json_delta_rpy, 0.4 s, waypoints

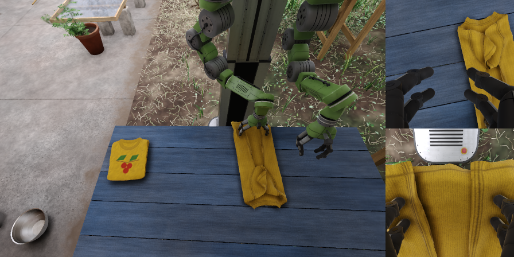R 309 25 817, 0 0 -100, -2 100 0, 126, tips 19 -73 144, 18 72 145, -18 72 145, -18 -72 145. L 523 194 1000, 32 -6 -94, -21 -98 -1, 48, tips 19 32 146, 18 -32 147, -18 -31 146, -18 31 146. Base. Camera 905 -229 1750, -55 -8 -83, -5 100 -6

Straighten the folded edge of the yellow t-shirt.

{"right": {"position": {"x": 0.2, "y": 0.2, "z": -0.1}, "grip": 0.59, "thumb": {"thumb_x": -0.6, "thumb_y": 32.6, "thumb_z": 3.6}, "index": {"index_x": 0.0, "index_y": -34.9, "index_z": 4.9}, "middle": {"middle_x": 0.0, "middle_y": -35.8, "middle_z": 4.9}, "ring": {"ring_x": 0.0, "ring_y": 35.8, "ring_z": 4.9}}, "left": {"position": {"x": -0.1, "y": 0.0, "z": 0.1}, "thumb": {"thumb_x": 0.0, "thumb_y": 0.1, "thumb_z": 0.0}, "index": {"index_x": 0.0, "index_y": -0.4, "index_z": 0.0}, "middle": {"middle_x": 0.0, "middle_y": -0.2, "middle_z": 0.0}, "ring": {"ring_x": 0.0, "ring_y": 0.2, "ring_z": 0.0}}, "base": {"forward": -0.1, "left": 0.0, "turn_left": 0.0}}
